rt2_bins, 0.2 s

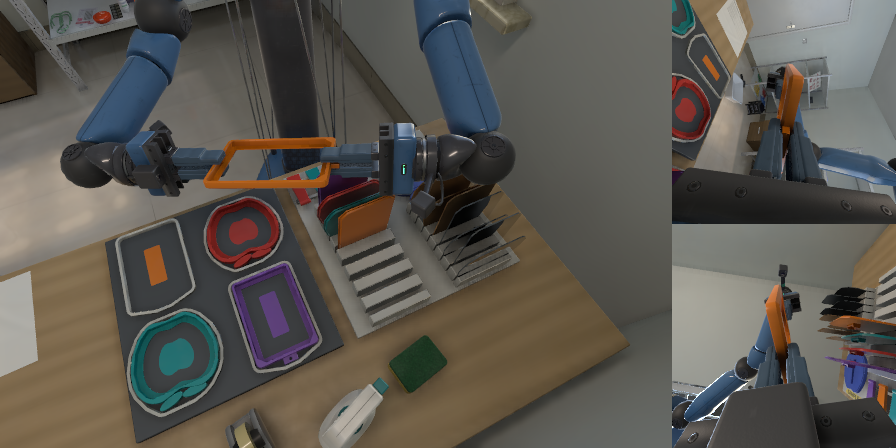R 506 -220 299, 35 93 11, 33 -2 -94, 11. L 568 -54 319, -35 -93 -11, -33 1 94, 11. Base. Camera 901 -142 741, -47 14 -87, 29 96 0

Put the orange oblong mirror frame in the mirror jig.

0 128 128 128 128 128 128 254 128 128 128 128 128 128 183 128 128 128
